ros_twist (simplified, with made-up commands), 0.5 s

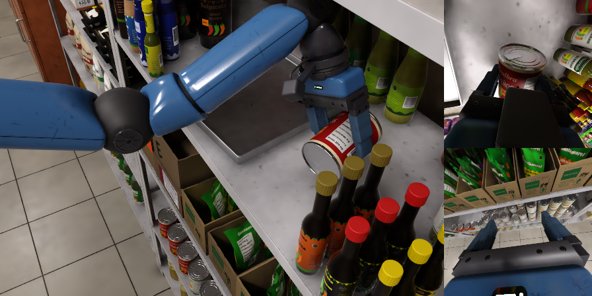R 362 -223 1017, 75 6 -65, 3 -100 -6, 94. L 722 7 1292, 11 -40 -91, 14 -90 41, 74. Camera 308 -354 1775, 34 64 -69, 88 -48 -1

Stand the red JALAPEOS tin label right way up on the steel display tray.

right_twist: {linear: {x: 0.000, y: 0.000, z: 0.000}, angular: {x: 0.00, y: 0.00, z: 0.00}}
right_gripper: {position: 0.094}
left_twist: {linear: {x: -0.017, y: 0.115, z: 0.046}, angular: {x: -0.04, y: -0.71, z: 0.12}}
left_gripper: {position: 0.064}
